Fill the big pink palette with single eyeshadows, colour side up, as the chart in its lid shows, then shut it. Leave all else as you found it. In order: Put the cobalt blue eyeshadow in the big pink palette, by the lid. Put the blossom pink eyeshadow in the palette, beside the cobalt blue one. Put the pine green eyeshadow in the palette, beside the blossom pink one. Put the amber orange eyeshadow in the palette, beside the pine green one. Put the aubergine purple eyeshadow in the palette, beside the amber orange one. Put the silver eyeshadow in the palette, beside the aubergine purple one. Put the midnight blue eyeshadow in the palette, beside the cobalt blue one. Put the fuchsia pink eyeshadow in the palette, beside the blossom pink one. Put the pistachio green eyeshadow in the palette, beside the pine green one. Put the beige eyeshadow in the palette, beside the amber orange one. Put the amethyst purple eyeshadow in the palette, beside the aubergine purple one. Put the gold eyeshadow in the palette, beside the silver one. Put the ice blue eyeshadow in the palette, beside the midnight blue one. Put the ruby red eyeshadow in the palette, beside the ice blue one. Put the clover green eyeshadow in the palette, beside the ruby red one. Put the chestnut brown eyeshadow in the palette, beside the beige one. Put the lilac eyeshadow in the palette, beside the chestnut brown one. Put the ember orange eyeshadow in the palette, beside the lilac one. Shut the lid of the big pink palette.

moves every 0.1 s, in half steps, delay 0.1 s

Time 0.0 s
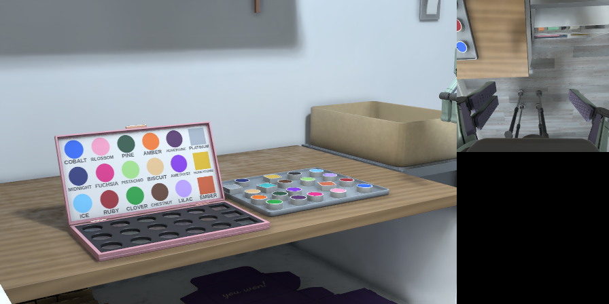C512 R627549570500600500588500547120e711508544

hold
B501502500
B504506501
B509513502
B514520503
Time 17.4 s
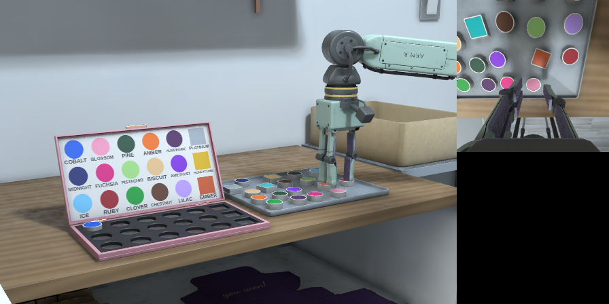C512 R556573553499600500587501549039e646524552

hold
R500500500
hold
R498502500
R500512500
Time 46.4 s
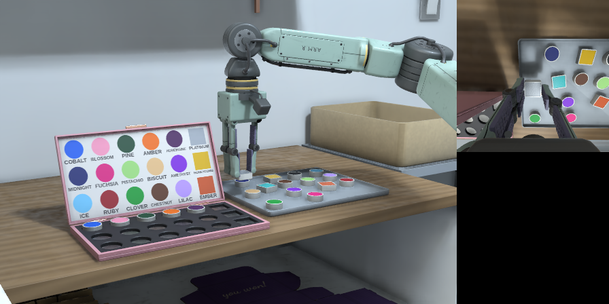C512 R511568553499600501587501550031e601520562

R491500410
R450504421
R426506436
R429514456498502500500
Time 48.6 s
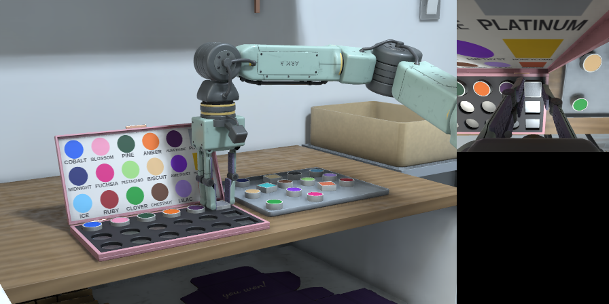C512 R497577530500600500587500549036e582522559

hold
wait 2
R500482500
R505466505
R526458524
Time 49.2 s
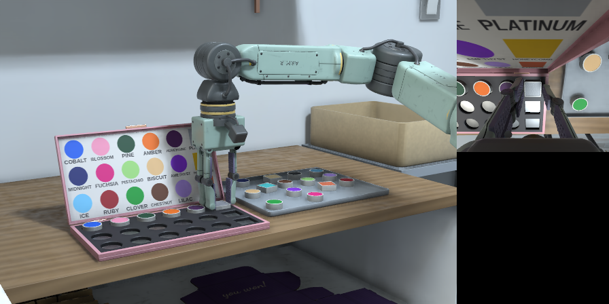C512 R497575530500600500587500549035e582521559

R551464545500500500503
R568478565
R573492580
R553500595
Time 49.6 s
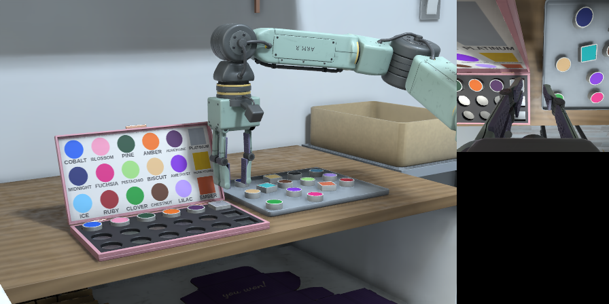C512 R508568541500600500587500549038e598520561

R528500605
R501502613
R480504610
R472514595
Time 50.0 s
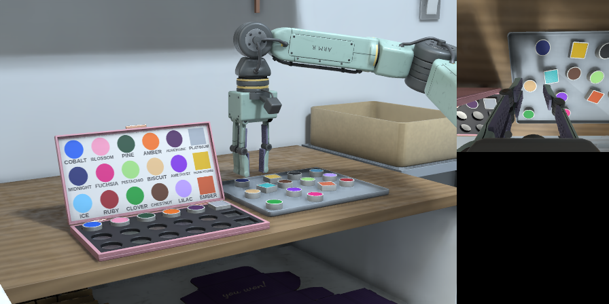C512 R512569563500600499587501549038e600522562

R476524568
R486526539
R494522515
R498512502
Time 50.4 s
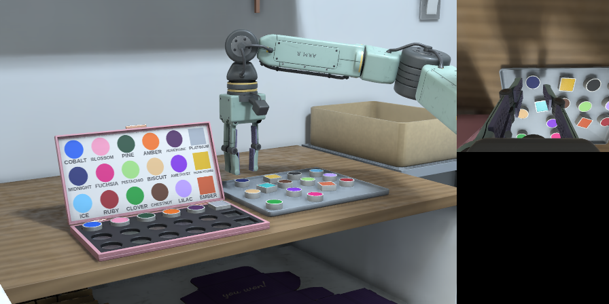C512 R508573575500600499587500549038e597525563

hold
hold
hold
R500514500
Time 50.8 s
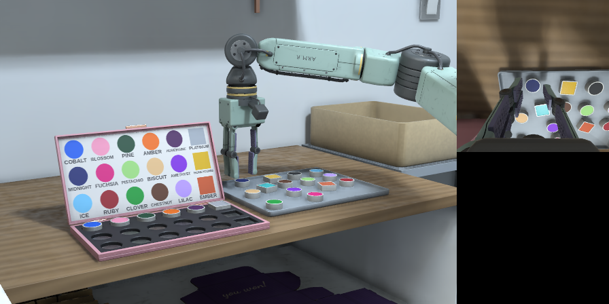C512 R508574575500600500587500549038e597525563

R500524500
R500524500
R498510500502500500489
hold
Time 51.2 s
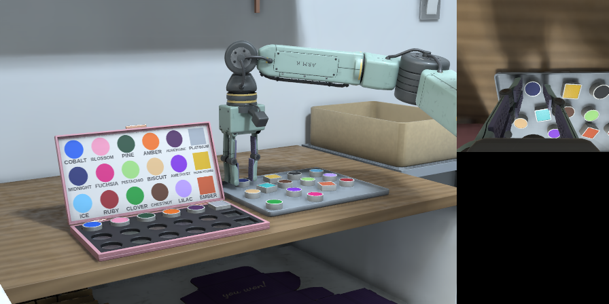C512 R508578575500600500587500549038e597527563

hold
hold
hold
hold
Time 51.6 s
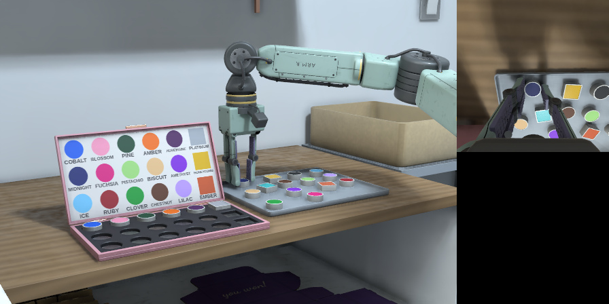C512 R508578575500600501587499549030e597527563

hold
R502482498
R503466493
R512456470
R522460442
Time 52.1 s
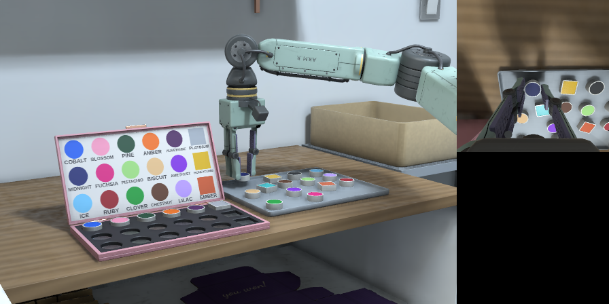C512 R509572573500600501587500549030e598524562

R530472417
R536484402
R531496396498500500500
R522500390
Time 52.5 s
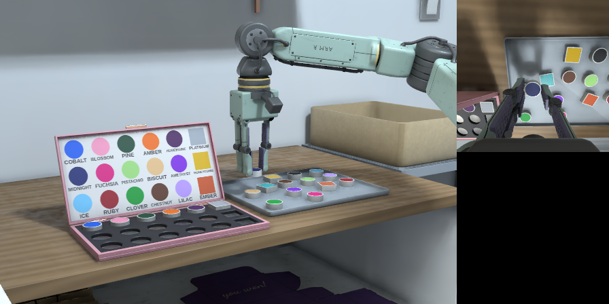C512 R516568554500600501587500549030e605521562

R498500393e481480495
R472500395
R444500409
R424502422
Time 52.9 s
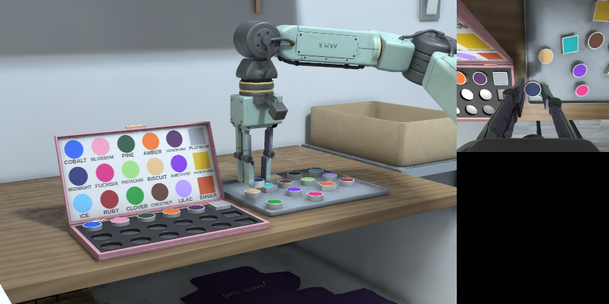C512 R511568533500600501587500549030e596517560

R411500430
R407500435
R408500437
R408500437
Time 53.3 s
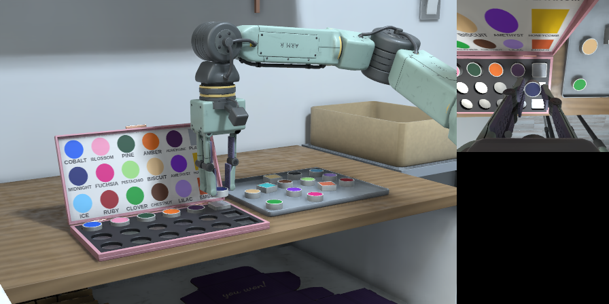C512 R492568519501600500587499549030e574515555

R408500439
R408500439
R406500437
R408500439
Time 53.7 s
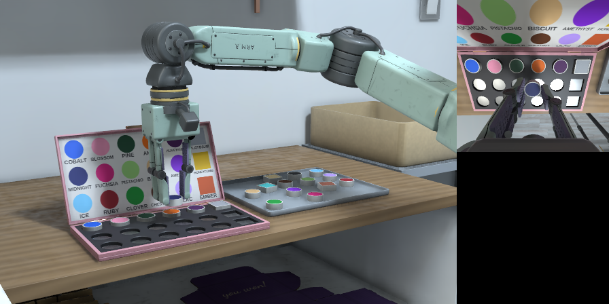C512 R473568506501600500587499549030e554516544

R406502439
R408506441
R422514449
R439522461
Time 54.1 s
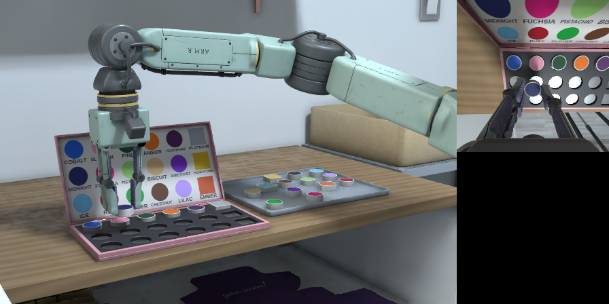C512 R454569493501600500587499549030e536518529

R466526479
R487522494
R498512502
hold
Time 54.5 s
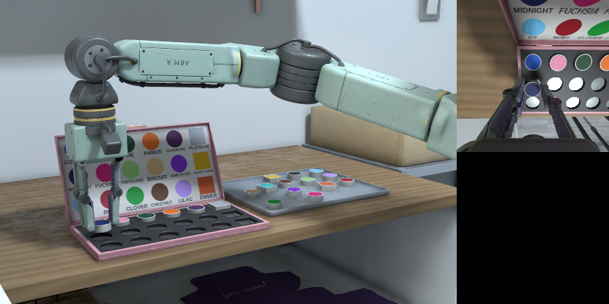C512 R450574491500600500587500549030e533521526

hold
hold
R500508500
R500516500
R500518500
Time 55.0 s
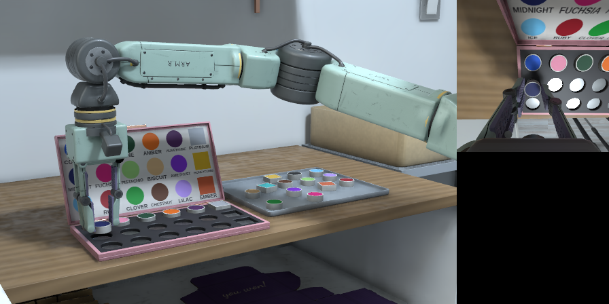C512 R450575490500600500587500549030e533521526

R500516500
hold
hold
hold
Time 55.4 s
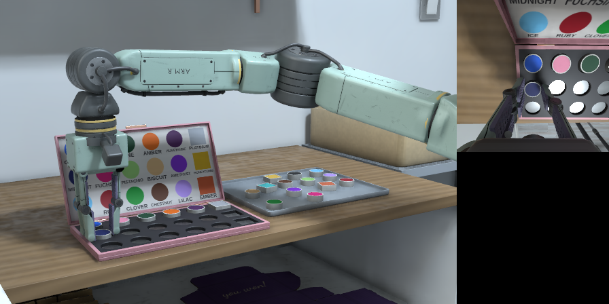C512 R450577490500600500587500549030e533522526

R500500500500500500505
hold
hold
hold
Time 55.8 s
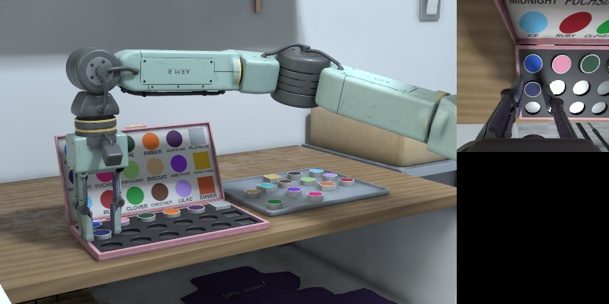C512 R450577490500600500587500549035e533522526

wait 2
R500484502
R507468505
R529458518
R555462532500500500504
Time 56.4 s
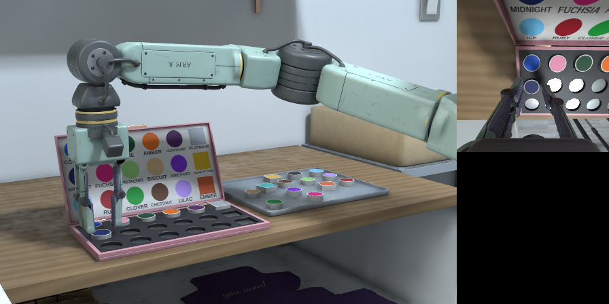C512 R452572492500600500587500549035e535520528

R578474547
R589488555
R594498559
R596500558
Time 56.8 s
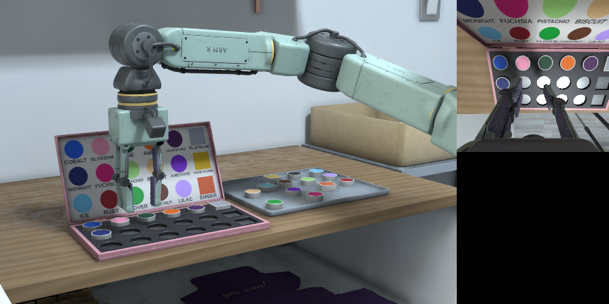C512 R470568503499600500587501549039e551516543

R598500558
R598500558
R598500560
R595502556
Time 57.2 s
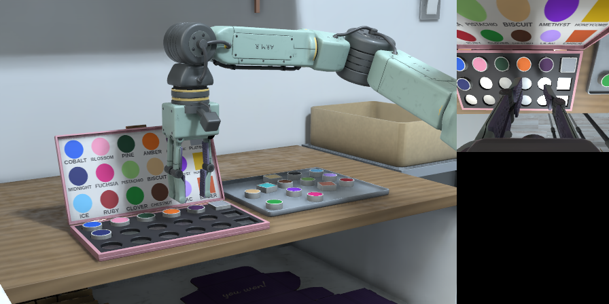C512 R490568515499600500587501549039e571516554

R598502558
R598500558
R596500558
R596502558
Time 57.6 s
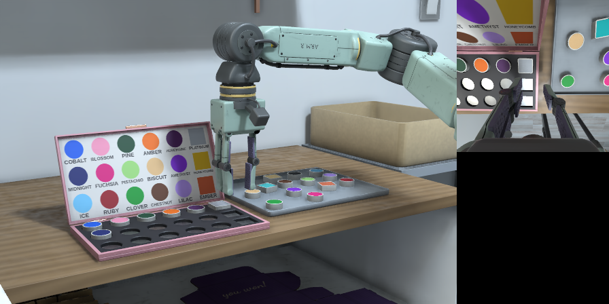C512 R510568527499600500587501549039e594517560

R596502558
R598500560
R596502558e610510492
R591506557
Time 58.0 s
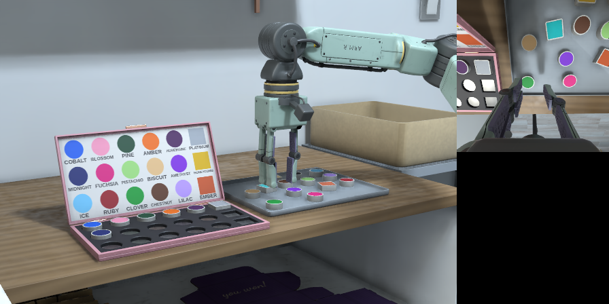C512 R530569539499600500587501549039e618520561

R578514547
R563522539
R536524521
R513522508
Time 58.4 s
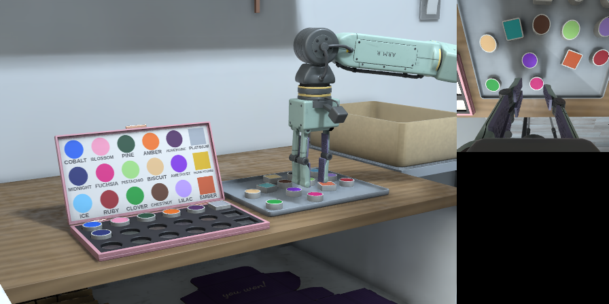C512 R543572547499600500587501549039e632524558

hold
hold
hold
R500500500
R500502500
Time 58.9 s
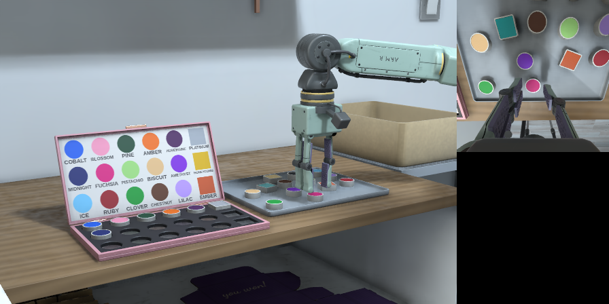C512 R543574547500600500587500549039e632525558

R500514500
R500524500
R500520500
R500510500500500500488
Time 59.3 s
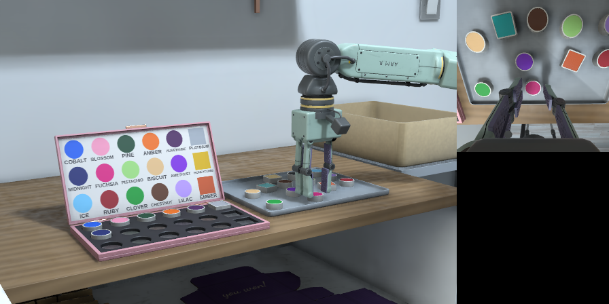C512 R543578547500600500587500549039e632527558

hold
hold
hold
R498482500
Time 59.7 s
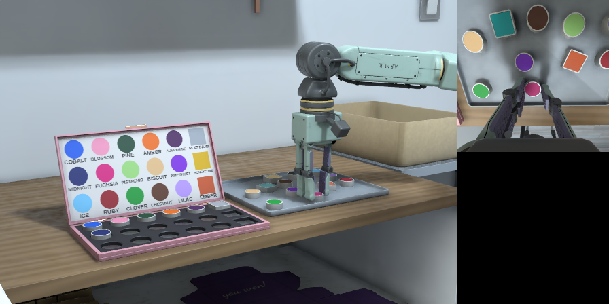C512 R543578547500600500587500549030e632527558

R493466497
R473456484
R449460467
R424472453
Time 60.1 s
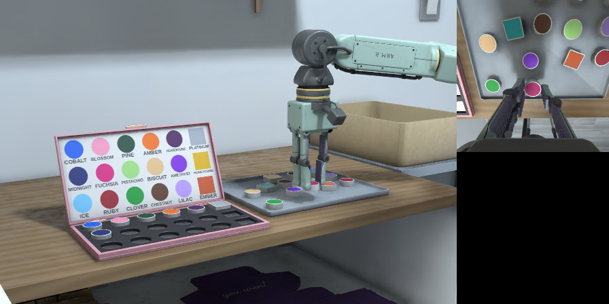C512 R538570544500600500587500549030e626522559

R411486445
R404496442
R404500442
R404500442
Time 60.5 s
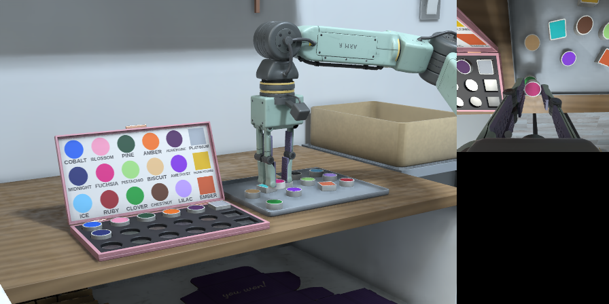C512 R518568532500600500587500549030e603517561

R406500441
R406500441
R404500440
R404500442
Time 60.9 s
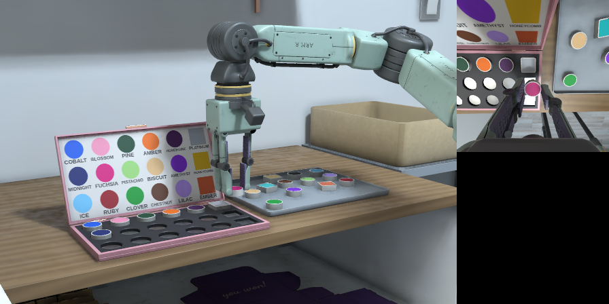C512 R499568520501600500587499549030e580515557

R404500442
R407500445
R405500444
R404504442
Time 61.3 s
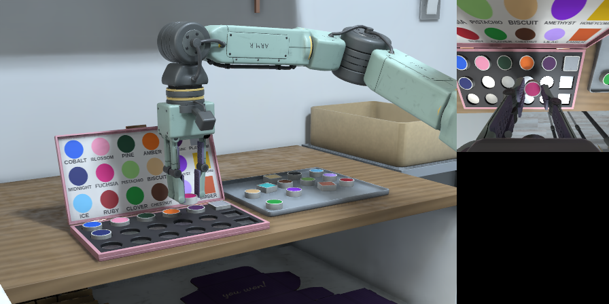C512 R479568508501600500587499549030e559515548

R407506443
R420514453
R440522464
R464526479
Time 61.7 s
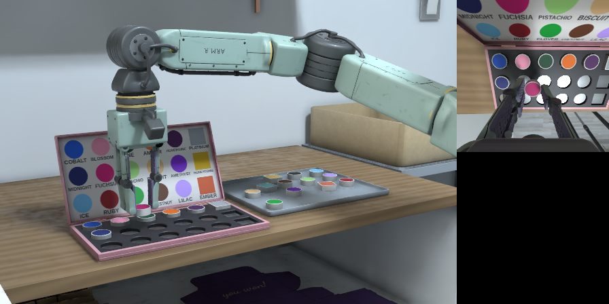C512 R462571497501600500587499549030e543518536

R487522494
R498512502
hold
hold
